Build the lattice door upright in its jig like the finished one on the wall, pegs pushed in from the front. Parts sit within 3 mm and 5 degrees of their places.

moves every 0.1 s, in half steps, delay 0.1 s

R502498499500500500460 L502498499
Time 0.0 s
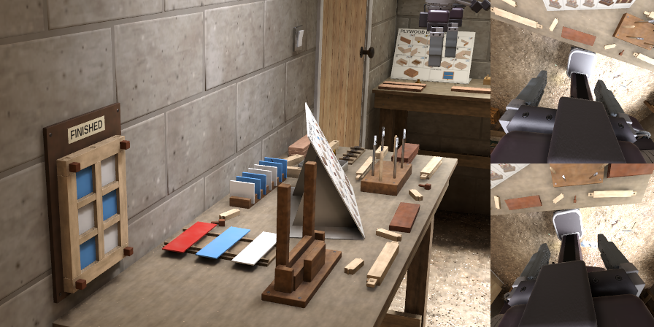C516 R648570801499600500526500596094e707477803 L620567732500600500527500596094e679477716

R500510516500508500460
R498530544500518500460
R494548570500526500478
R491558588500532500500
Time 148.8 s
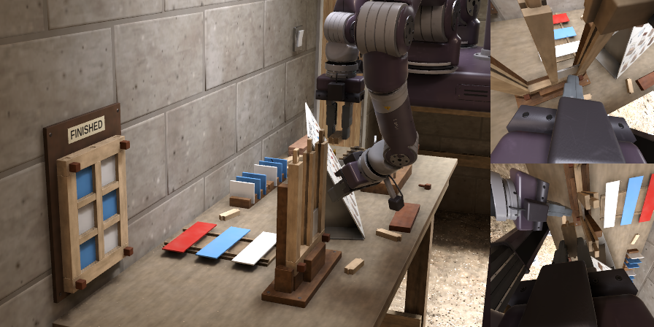C516 R550595655500600501407500536021e580483684 L549627647452564560578500562000e560530584

R475506513
R494502508500502500500
hold
hold
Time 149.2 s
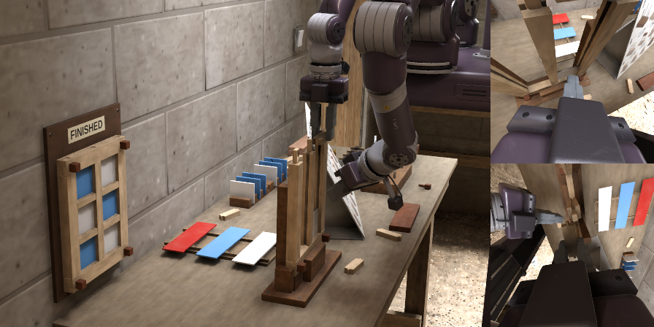C516 R543597656500600500407500537021e577486685 L548627648453565560578500562000e560530584

hold
hold
L501498504
hold
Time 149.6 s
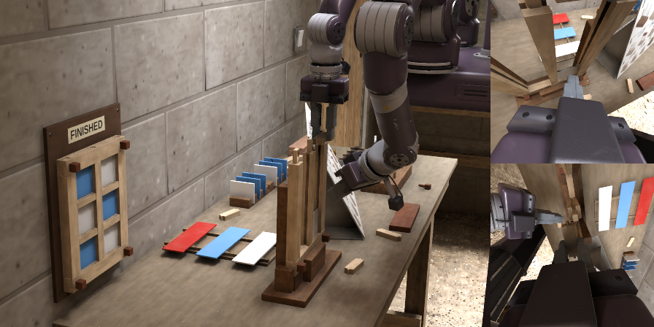C516 R543597656500600500407500537021e577486685 L549627648453564560578500562000e560530584

L501498504
hold
hold
R500500506499500502500
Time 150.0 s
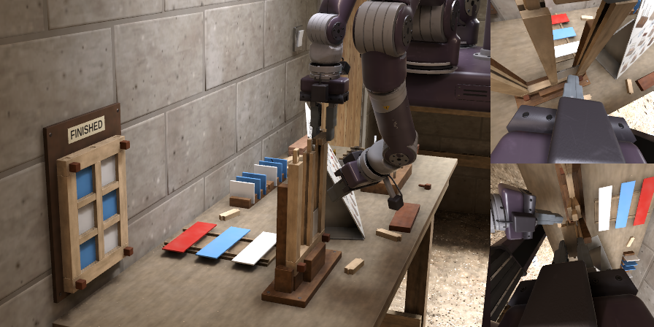C516 R543596656500600500407500537021e577486685 L549627648453565560578500562000e559530584

R494502510497500503500
R489504511
R486506510
R489510507
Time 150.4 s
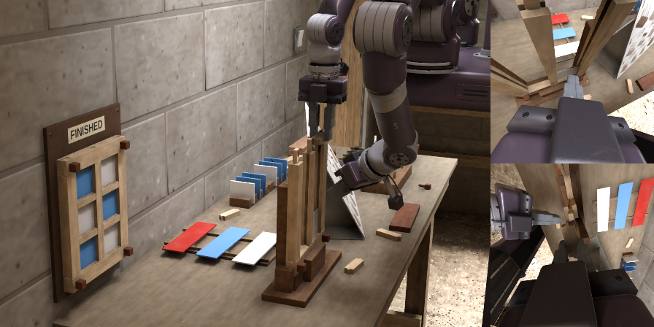C516 R542597657499600499407500537021e576486686 L549627648453565560578500562000e559530584

R497514503
R501518502
R502518501
R502510501
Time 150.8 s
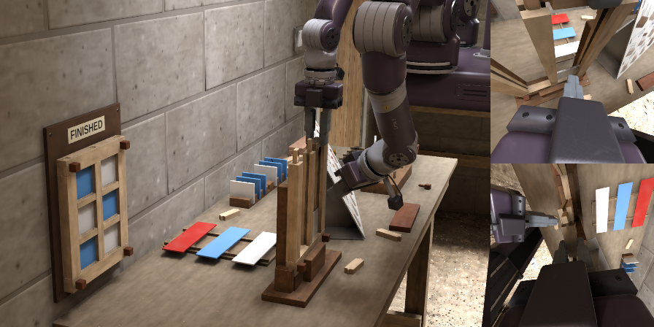C516 R540600658499600499407500537021e574489685 L548627648453565560578500562000e559530584

hold
hold
R502520501 L492500515
R502542501 L482500526501500502500
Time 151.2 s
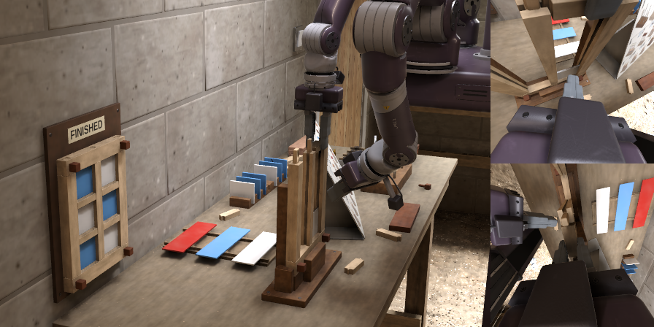C516 R540602658499600499407500537021e574490685 L549627648453565560578500562000e559530584

R501552502 L478502533
R499550502 L479502531
R501542502 L489500520
R502536501 L498498507
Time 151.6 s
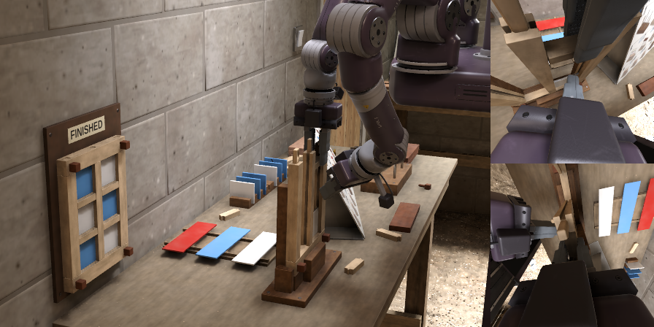C516 R540612658499600499407500537021e571497683 L544628654452564560579500562000e548532594

R504532501
R504530501501500502513
R502518501
hold
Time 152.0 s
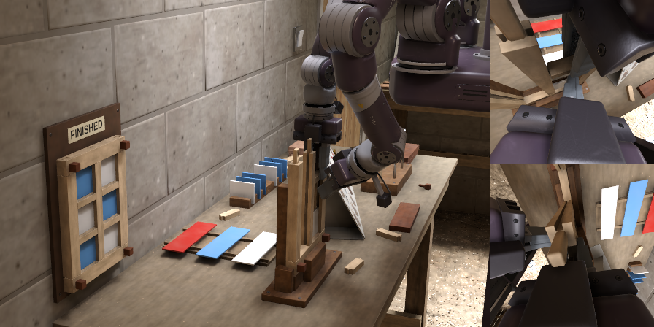C516 R540620657499600499407499537026e569503681 L544628655452564560578500562000e547532595

hold
R502494501 L501500502
R502462501 L502518501
R500426500 L502540501
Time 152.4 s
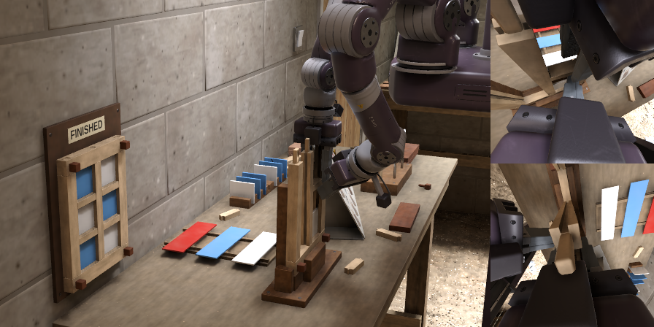C516 R540620658499600499407499537034e569504681 L543628655452564560578500562000e547532595

R501410502 L502550501
R502406501 L504550501
R502406501 L504542501
R502412501 L504534499
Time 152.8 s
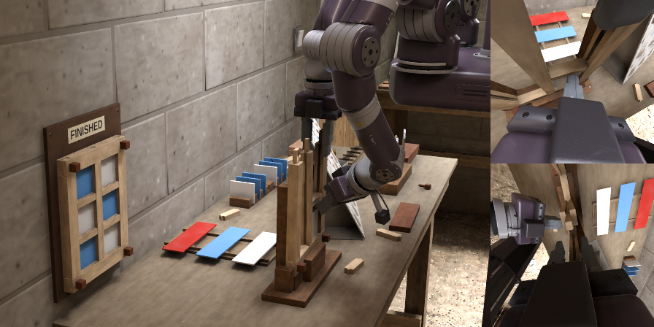C516 R540603658498600499407499537034e573490685 L544638655452563560578500562000e548542595

R502442501 L506522498
R502478501 L508508498
L506502498
hold
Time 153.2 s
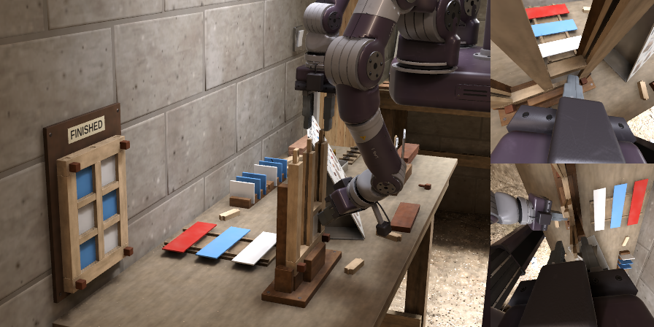C516 R540591658498600499407499537034e577483687 L545643654452564560578500562000e550547595

hold
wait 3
L502498501
hold
L502498501
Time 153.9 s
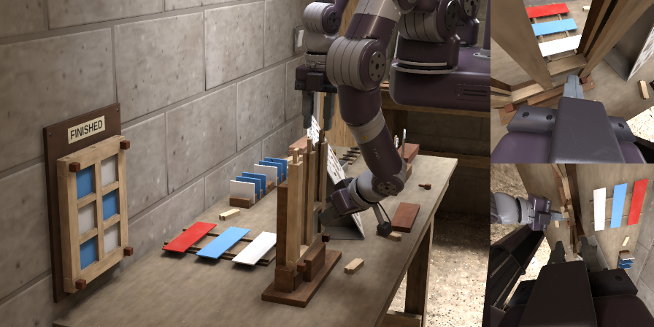C516 R540591657499600499407499537034e577483687 L545644654452564560578500562000e550547594

L502498501
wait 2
R509480533500506500500 L519496493
R519464567500514500500 L533492483500498500527
R530468595500522500500 L532476473500482500500
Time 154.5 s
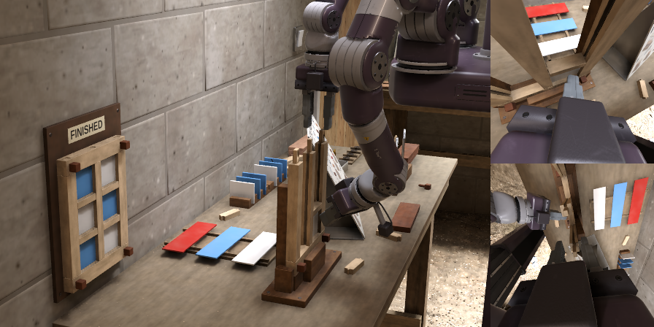C516 R541590660499600499408499539034e578481689 L546643653452564560578500562000e553547592

R536480615500528500500 L522456467500470500500
R536490623501532498500 L507430465500476500500
R534494623501534498500 L494408464500492500500
R532498622502538499500 L481394468500514500500
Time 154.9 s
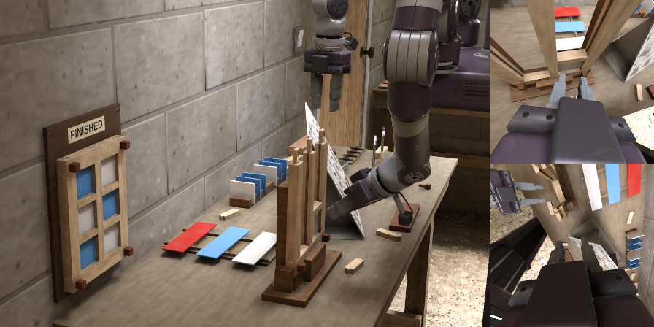C516 R547585682499600499417500556034e582471702 L551634646443564552568501573027e572540581

R531498620502542499500 L472388474500528500500
R531498618501546498500 L465384479501534502500
R532496618501548498500 L464384481501532502500
R536496617502552499500 L463392487491536496500
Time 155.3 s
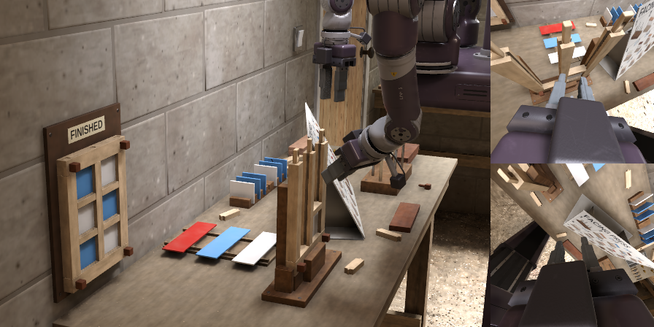C516 R554585707499600499438501578034e584466716 L546611639452565559578501562027e562510582

R536496615504554499500 L462402496478540494500
R533498611504554499500 L455418508466542497500
R533498611502554499500 L447432517459540501500
R531498612502556499500 L439444527453534509500
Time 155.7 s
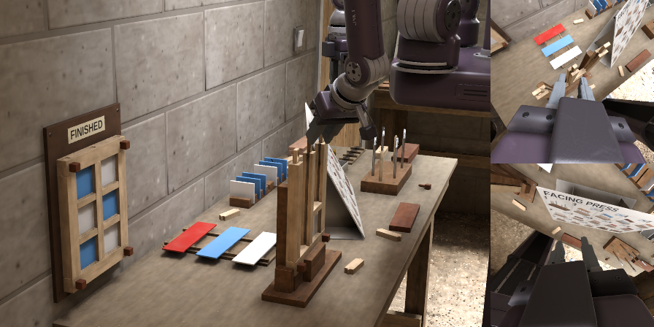C516 R561584731499600499472501596034e588463730 L537591638472576558592505538027e552478603

R533498611501556498500 L431454536450528520500
R533498611501554498500 L427466545455518533500
R532496607504552499500 L425474552462508544500
R528496586504542499500 L437482551475498546500
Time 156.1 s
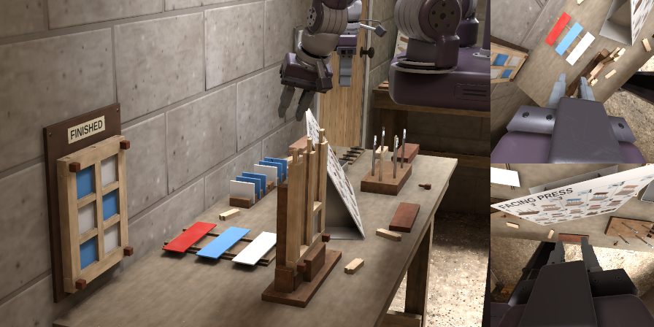C516 R567584755500600498512502599034e592463744 L522581645470589534595527513027e557463630

R522498564502532499500e506502521 L445486548488492547500e562538545
R517498545502522499500e502502531 L445494548497484536500e514534537
R507498525 L435504559504474513500e465522547
Re496496509 L433516574509466489500e435512557
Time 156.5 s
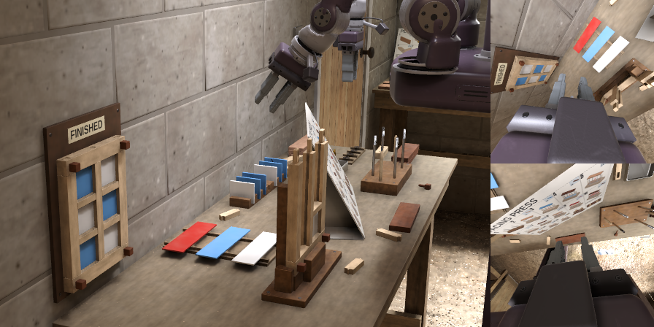C516 R572584770499600499536501593034e595464752 L509579657443579522582556513027e568469642

L442530582519464470500
L454536583523462465500
L467540582521460463500
L479546583518458462500
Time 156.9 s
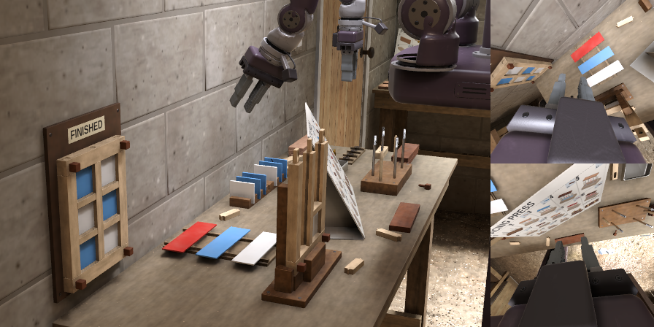C516 R571584771500600500537500593034e594463753 L496584674452586517583538540027e555473653

L486554585514456461500e444552559
L491564588508454462500e449566564
L498570584503454466500
L506576581500454469500
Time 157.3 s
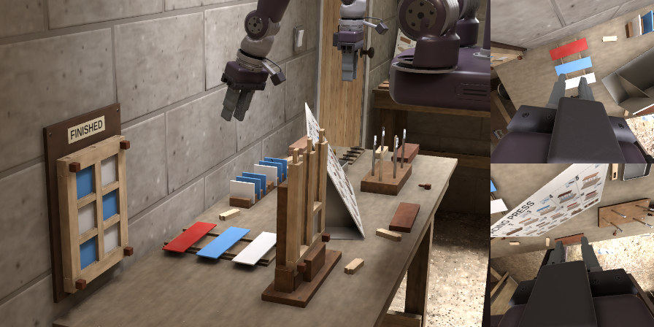C516 R572584771500600500537500593034e595464753 L493596692473595514573511568027e543484666

L513582577496456472500
L521588575495460474500
L525590570492466479500
L528588565492474486500
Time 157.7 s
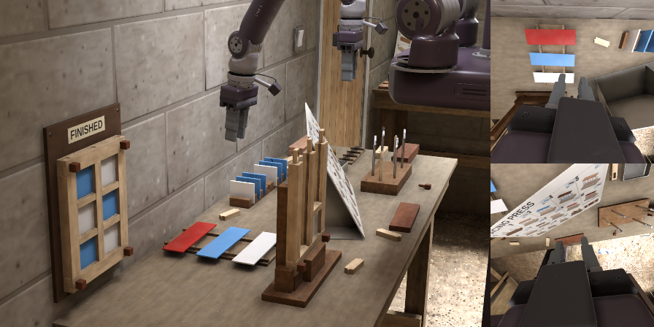C516 R571584771500600500537500593034e595463753 L495613710492600505549500587027e536502680

L526578555495486491500
L521560540499496496500
L512532520
L502510501
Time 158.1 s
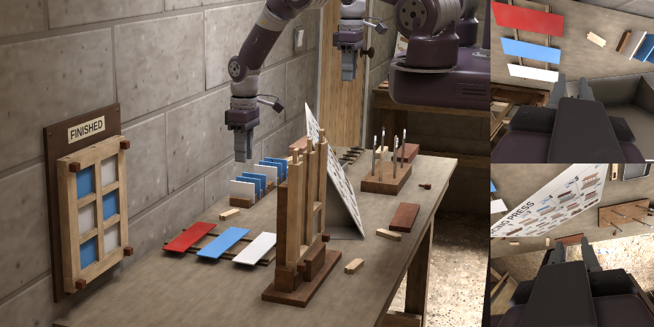C516 R571584771500600500537500593034e595463753 L501629722500600499538501592027e536521691

L501502496502500499500
hold
hold
hold
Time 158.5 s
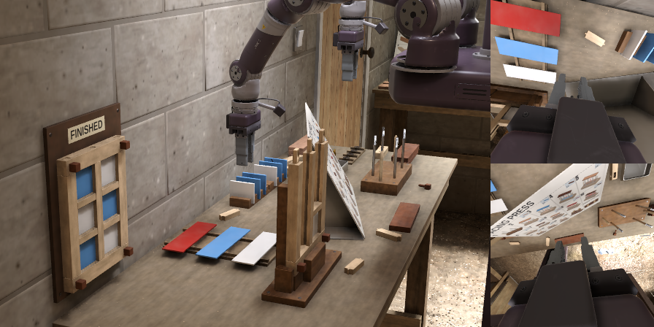C516 R572584771500600500537500593034e595463753 L501630723500600500539500592027e536522691

hold
R503498495 L500498494
R502498493
hold
hold
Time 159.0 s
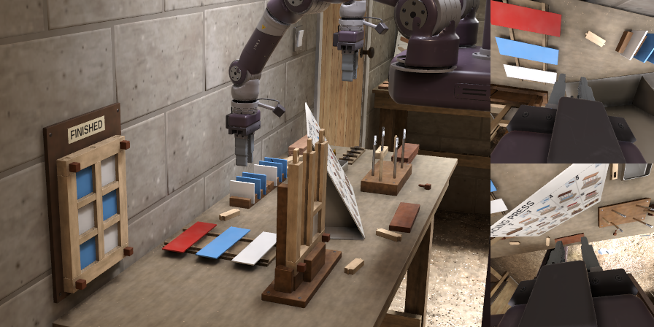C516 R572584771500600500537500593034e595463752 L501630722500600500539500592027e536522691

hold
hold
B502495500
R501498498 B505484500
B509471501
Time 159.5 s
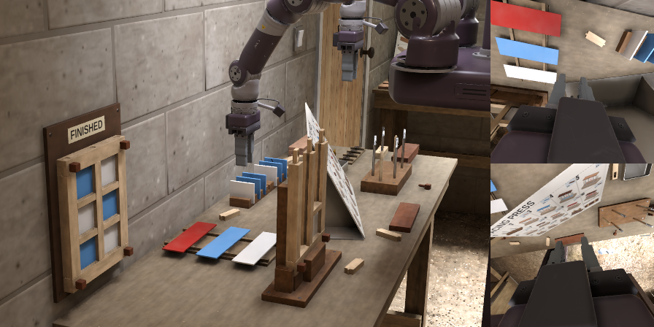C516 R572584771500600500537500593034e595463753 L501630723500600500539500592027e536522691

B512459501
L503500512 B515449501
B516444501
B517441502
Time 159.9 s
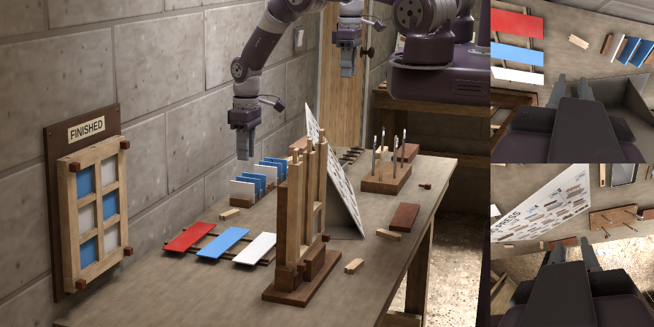C516 R573584787500600500537500593034e596464770 L502630739500600500538500592027e538523708

B517442502
B516447501
B514454501
B511465501
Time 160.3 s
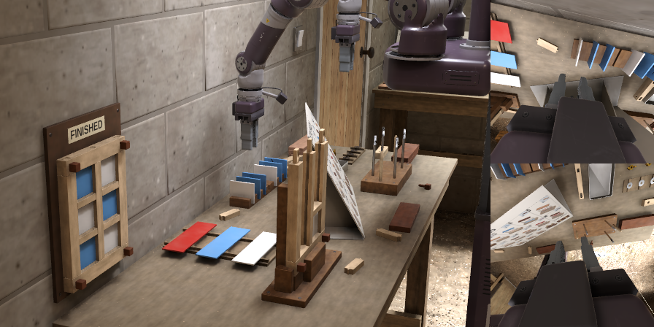C516 R575584814500600500536500593034e598463795 L504630765500600500538500593027e540522733

B507476501
B503490500
hold
hold
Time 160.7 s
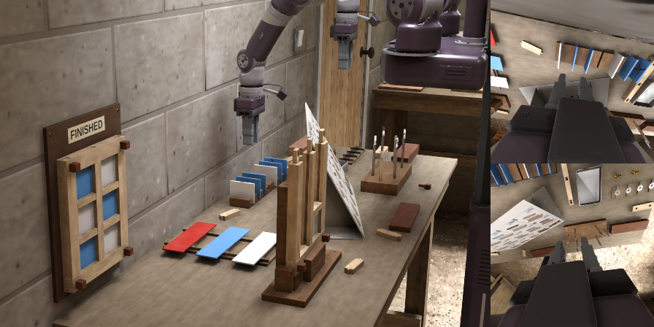C516 R576584825500600499536501593034e599463806 L505630776500600499538501593027e541522744

hold
hold
hold
hold
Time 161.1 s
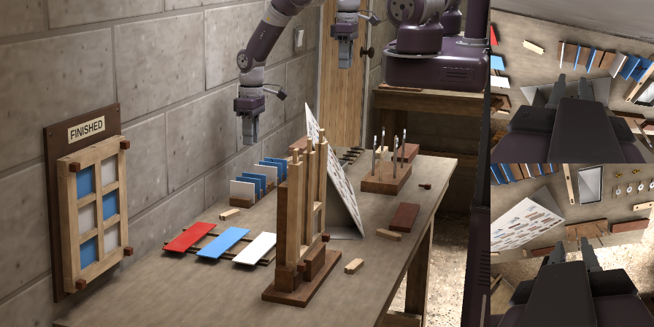C516 R576583823500600500536500593034e599463806 L505630775500600500538500593027e541522744

hold
hold
hold
L502524499
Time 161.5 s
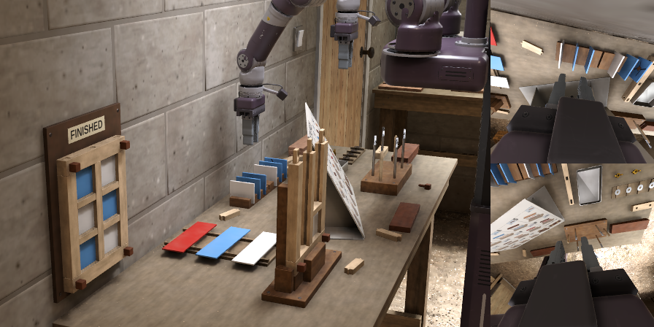C516 R576584824500600500536500593034e599463806 L505630775500600500538500593027e541522744

L503552503
L505566505
L504564505
L504556501502502501500
